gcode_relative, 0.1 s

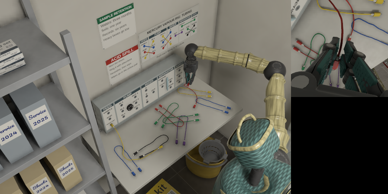R 785 -442 209, -2 5 -100, -92 -39 0, 13. Base. Camera -166 687 1539, 56 -44 -71, -67 -74 -7

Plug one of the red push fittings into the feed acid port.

G91 G1 X-0.9 Y-2.5 Z22.9 A-0.1 B0.1 C-0.8 S0.0
